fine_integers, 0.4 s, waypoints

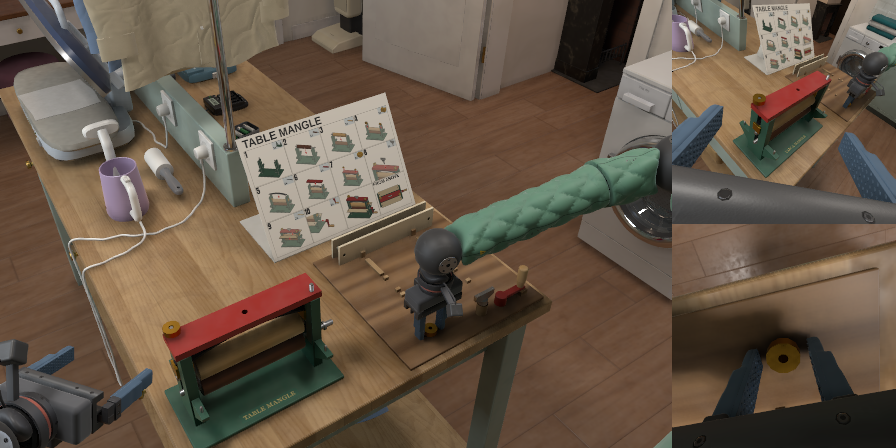R 651 -148 26, 0 0 -100, 6 100 0, 44. L 630 470 365, 53 -76 -37, -82 -58 0, 110. Base. Camera 1 536 1032, 64 -45 -62, -58 -81 -1
65146,-14758,2566,875,31378,-46,4360,62969,47048,36451,19939,-10319,13464,11000,0,0,0

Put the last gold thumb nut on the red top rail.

65100,-14822,2467,740,31387,-63,360,62923,47070,36469,19943,-10330,13468,11000,-4,-1,3
